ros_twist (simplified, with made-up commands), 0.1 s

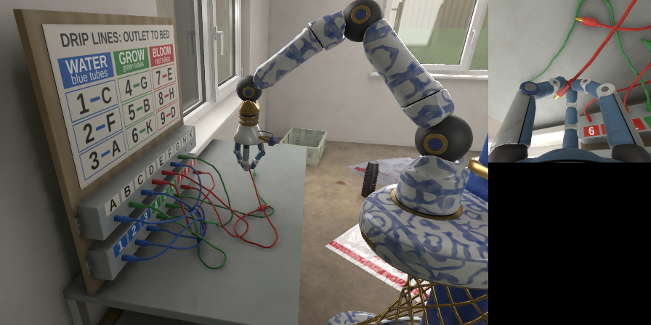R 452 -313 116, -1 -10 -100, 98 18 -3, 7, tips 0 -15 146, 8 7 144, -5 7 143. Base. Camera 632 582 529, -17 -90 -40, -98 18 0

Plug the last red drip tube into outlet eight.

twist: {linear: {x: 0.126, y: -0.042, z: -0.012}, angular: {x: -0.02, y: -0.05, z: 1.44}}
gripper: {position: 0.007}
thumb: {thumb_x: 0.000, thumb_y: 0.010, thumb_z: -0.005}
index: {index_x: -0.010, index_y: -0.010, index_z: -0.010}
middle: {middle_x: 0.010, middle_y: -0.005, middle_z: -0.010}
cmd_vel: {linear: {x: 0.000, y: 0.000}, angular: {z: 0.00}}
